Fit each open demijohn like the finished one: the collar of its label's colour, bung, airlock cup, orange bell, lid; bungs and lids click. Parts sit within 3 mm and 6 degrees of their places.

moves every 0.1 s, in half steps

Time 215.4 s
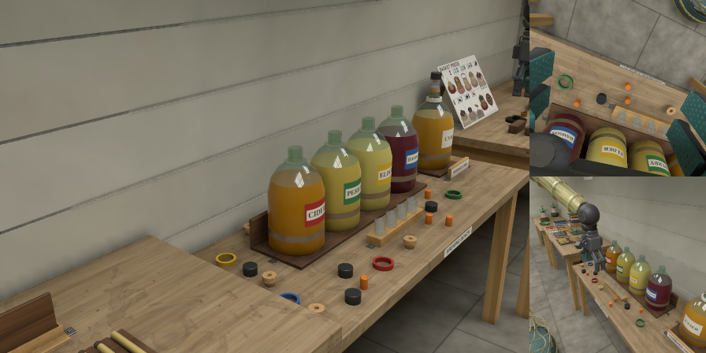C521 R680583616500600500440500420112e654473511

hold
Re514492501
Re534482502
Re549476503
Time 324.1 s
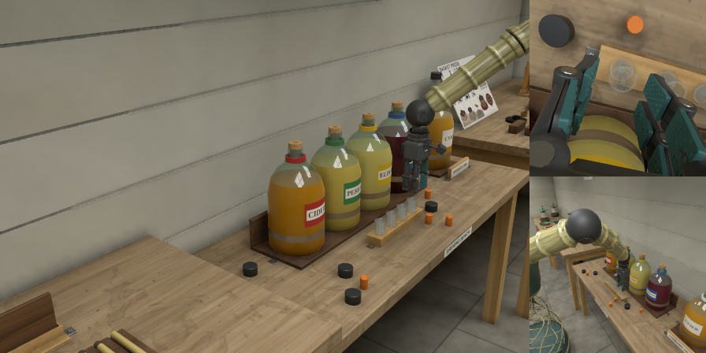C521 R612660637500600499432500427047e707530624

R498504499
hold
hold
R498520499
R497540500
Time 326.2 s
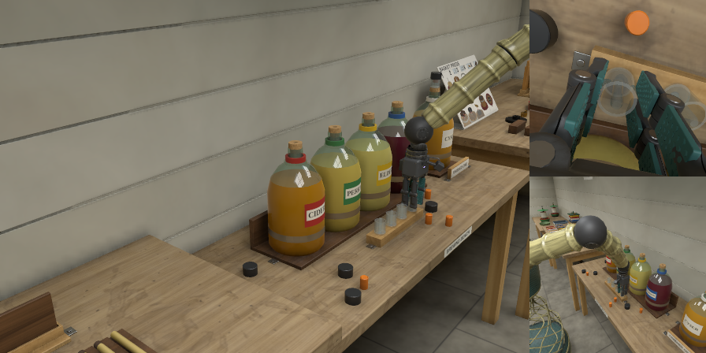C521 R611673637499600499432498427031e702536627

R503464502
R503448502e519476489
R502436504e521472486
R498418503e526466483
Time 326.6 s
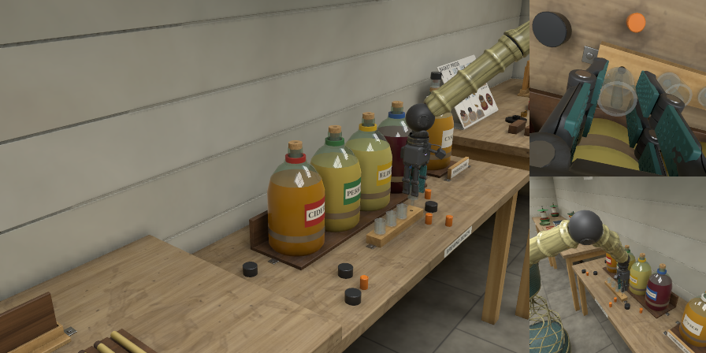C521 R611661638499600500432499427030e706531625

R492400504e529462479
R488390509e527462478
R486388512e523462477
R482390516e514466478
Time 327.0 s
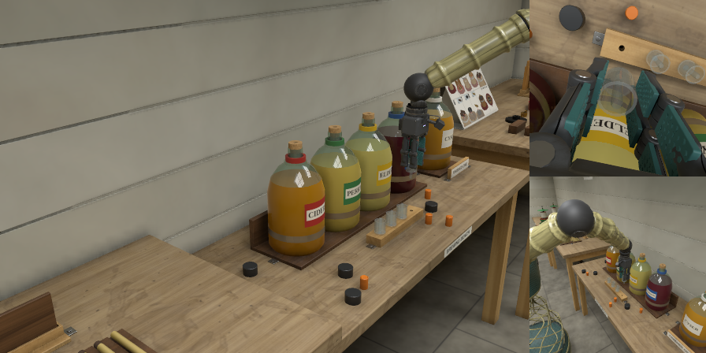C521 R608637640499600500432500427030e712523620

R478390518e508468481
R474392520e499470482
R473392522e492470481
R469396524e485472483
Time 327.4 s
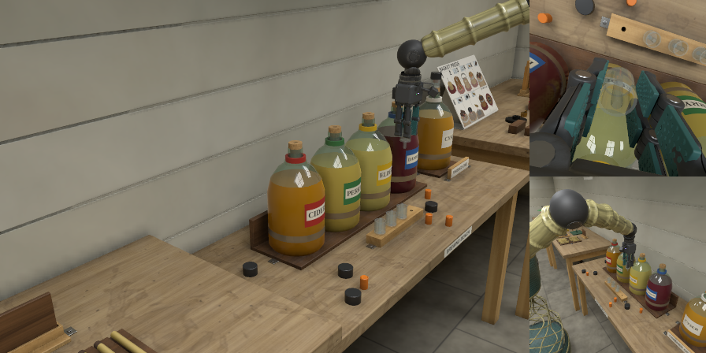C521 R603613645500600500432500427030e713516616

R465398528e477474484
R460402535e467478487
R456406539e457482490
R447412545e445486492
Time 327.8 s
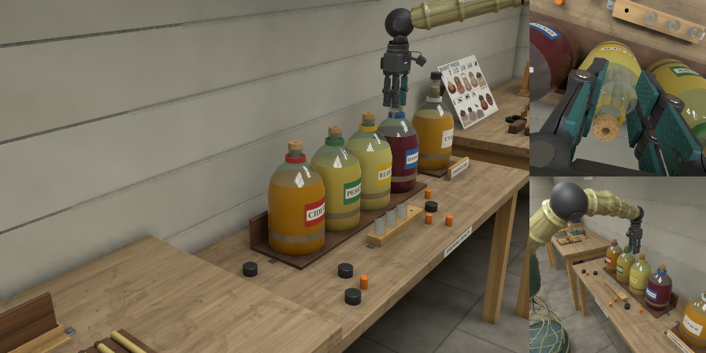C521 R594592653500600499432499427030e706511613

R442426548e434492497
R438452553e426502500
R442480551e428512504
R459506536e448518508
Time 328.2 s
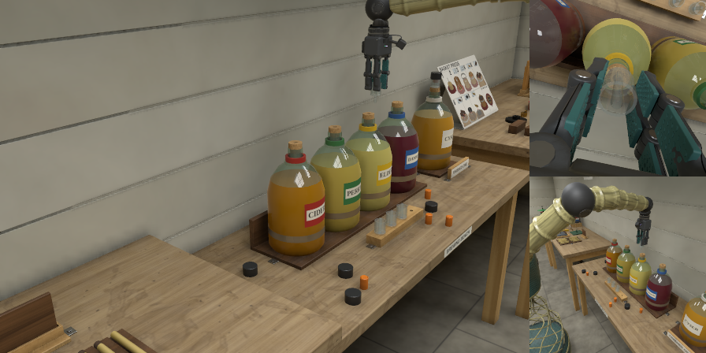C521 R581583664500600499432499427030e691511613

R476516521
R491512508
R497504500
hold
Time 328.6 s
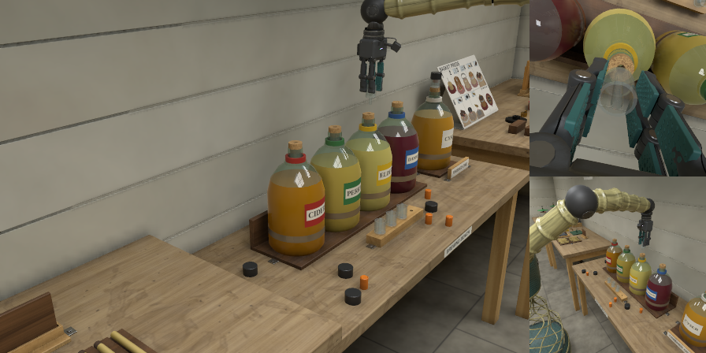C521 R579585665500600500432500427030e687513613

hold
R499520502
R497540500
R497542500
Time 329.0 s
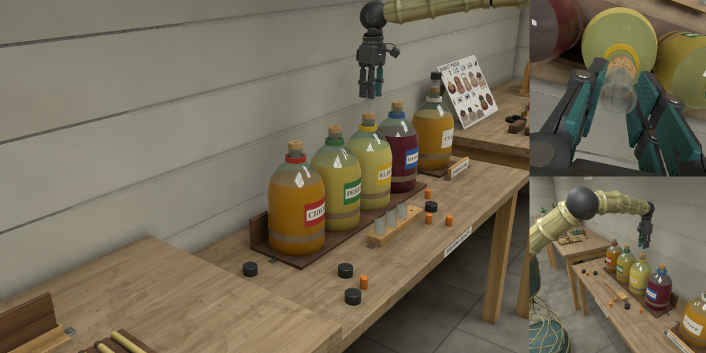C521 R579591666500600500432500427030e686515614

R499528502
R500522500
R500526500
R502536501e498514509
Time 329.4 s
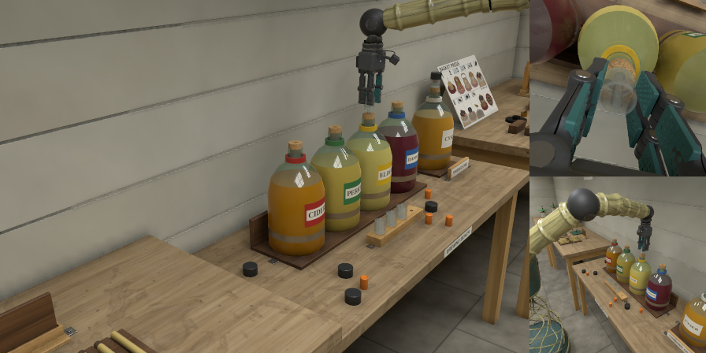C521 R579596665499600499432499427031e686516615

R503534502e498514509
R503518502e498508506
R503508502
hold
hold
